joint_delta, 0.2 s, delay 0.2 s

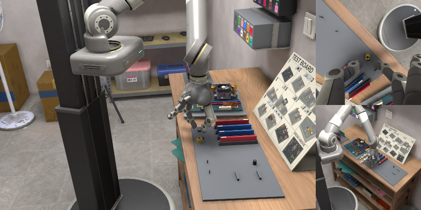R joints -38 56 -54 129 66 50 119, 452 -72 81, 0 0 -100, -90 44 0, 23, tips 0 -24 176, 30 119 162, 0 22 178, -30 123 159. Torso joints 878. Base. Camera 713 -1104 717, -33 83 -46, 94 34 -7

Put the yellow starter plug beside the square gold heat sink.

R508512507497519497504501t500500500i500506494m500501500r500502499 B500500500
